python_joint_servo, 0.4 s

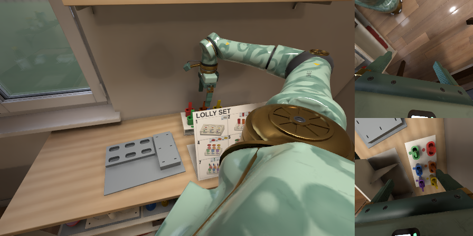R joints 90 99 -85 99 -124 109 -77, 324 -584 1046, 0 0 -100, 67 -74 0, 110. L joints 10 71 -37 106 83 -78 51, 323 430 799, 0 0 -100, 0 100 0, 110. Torso joints 372. Base. Head -54 43. Camera 103 -67 1414, 43 -60 -68, -81 -58 0
right.servo_j([1.568, 1.723, -1.481, 1.721, -2.167, 1.900, -1.352])
right.gripper.move(0.110)
left.servo_j([0.171, 1.248, -0.653, 1.843, 1.447, -1.357, 0.888])
left.gripper.move(0.110)
torso.move(0.372)
base.move(0.000, 0.000, 0.000)
head.move(-0.946, 0.746)

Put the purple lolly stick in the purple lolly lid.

finish()
